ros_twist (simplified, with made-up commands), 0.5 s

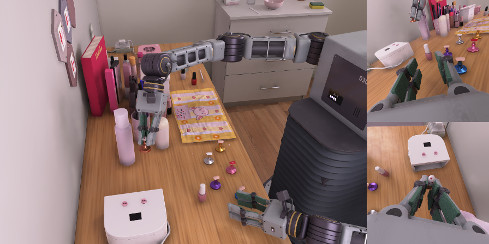R 806 -73 883, 32 50 -81, 80 -59 -5, 12. L 610 180 777, 56 -80 -23, -82 -57 0, 44. Camera 970 671 1520, -28 -75 -60, -94 35 1

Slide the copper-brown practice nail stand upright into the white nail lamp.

right_twist: {linear: {x: 0.010, y: 0.101, z: -0.198}, angular: {x: 0.05, y: 0.00, z: 0.20}}
right_gripper: {position: 0.009}
left_twist: {linear: {x: 0.000, y: 0.001, z: 0.000}, angular: {x: 0.00, y: 0.00, z: 0.00}}
left_gripper: {position: 0.044}
